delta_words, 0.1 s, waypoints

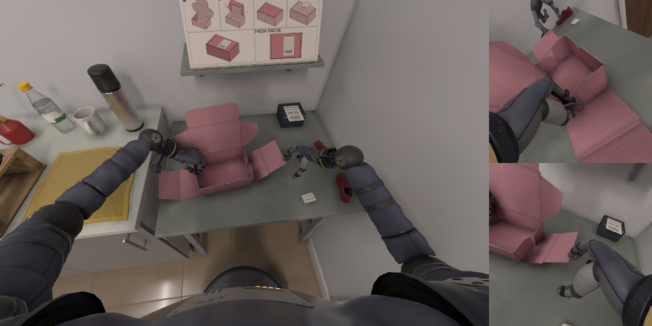R 177 576 404, -41 91 -5, -22 -4 98, 68, tips 15 5 125, 23 88 126, 6 88 125, -10 40 66, -22 39 59. L -200 632 417, 1 100 1, -99 1 -15, 0, tips 13 -38 124, 24 -49 125, 6 -51 124, -10 -43 55, -22 -42 51. Base. Head -3 54. Camera 672, 0 81 59, 100 0 0

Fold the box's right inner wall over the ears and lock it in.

R down 22 away 2 tipnear 3 tipleft 1 close 1t500501500m500499500r500500499l500499500 L left 3 down 15 near 2 tipnear 2t504482494i497509496m499506497r500501502l501501501 B500500500 E495502
